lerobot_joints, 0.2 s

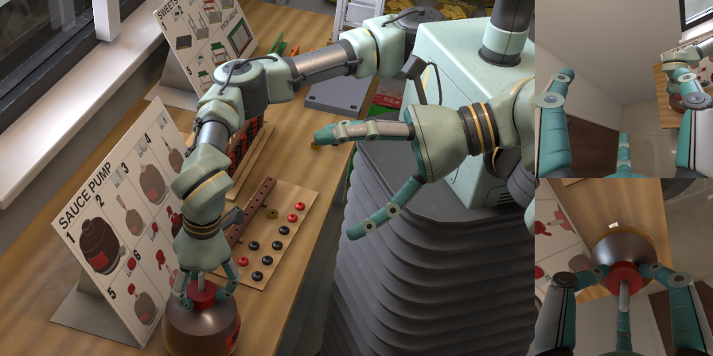R joints 81 1 -85 70 -136 112 118, 536 61 154, 0 0 -100, -7 100 0, 46, tips 0 -31 146, 27 16 146, -27 16 146. L joints 105 69 -45 143 -132 104 -67, 414 255 556, 90 -25 -37, -29 -95 -7, 142, tips 0 82 147, 71 -41 147, -71 -41 147. Torso joints 398. Base. Camera 727 860 1079, -27 -73 -63, -95 30 6
{"right_j1.pos": 81.4, "right_j2.pos": 0.5, "right_j3.pos": -84.9, "right_j4.pos": 69.7, "right_j5.pos": -136.4, "right_j6.pos": 111.5, "right_j7.pos": 118.1, "right_grip.pos": 33, "right_thumb_x.pos": 0.0, "right_thumb_y.pos": -31.0, "right_thumb_z.pos": 146.2, "right_index_x.pos": 27.0, "right_index_y.pos": 15.8, "right_index_z.pos": 146.4, "right_middle_x.pos": -27.0, "right_middle_y.pos": 15.7, "right_middle_z.pos": 146.4, "left_j1.pos": 105.2, "left_j2.pos": 69.2, "left_j3.pos": -45.5, "left_j4.pos": 143.2, "left_j5.pos": -131.8, "left_j6.pos": 104.2, "left_j7.pos": -66.7, "left_grip.pos": 100, "left_thumb_x.pos": 0.0, "left_thumb_y.pos": 82.0, "left_thumb_z.pos": 146.6, "left_index_x.pos": 71.1, "left_index_y.pos": -41.1, "left_index_z.pos": 146.5, "left_middle_x.pos": -71.1, "left_middle_y.pos": -41.0, "left_middle_z.pos": 146.5, "t1.pos": 398.3, "forward.pos": 0.0, "left.pos": 0.0, "turn_left.pos": 0.0}

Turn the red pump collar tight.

{"right_j1.pos": 79.3, "right_j2.pos": 0.3, "right_j3.pos": -81.4, "right_j4.pos": 69.7, "right_j5.pos": -141.5, "right_j6.pos": 115.3, "right_j7.pos": 141.2, "right_grip.pos": 22, "right_thumb_x.pos": 0.0, "right_thumb_y.pos": -19.5, "right_thumb_z.pos": 142.8, "right_index_x.pos": 11.7, "right_index_y.pos": 6.5, "right_index_z.pos": 140.3, "right_middle_x.pos": -11.1, "right_middle_y.pos": 6.2, "right_middle_z.pos": 140.3, "left_j1.pos": 105.1, "left_j2.pos": 69.2, "left_j3.pos": -45.4, "left_j4.pos": 143.3, "left_j5.pos": -131.7, "left_j6.pos": 104.2, "left_j7.pos": -66.6, "left_grip.pos": 100, "left_thumb_x.pos": 0.0, "left_thumb_y.pos": 82.0, "left_thumb_z.pos": 146.6, "left_index_x.pos": 71.1, "left_index_y.pos": -41.1, "left_index_z.pos": 146.5, "left_middle_x.pos": -71.1, "left_middle_y.pos": -41.1, "left_middle_z.pos": 146.5, "t1.pos": 398.4, "forward.pos": 0.0, "left.pos": 0.0, "turn_left.pos": 0.0}
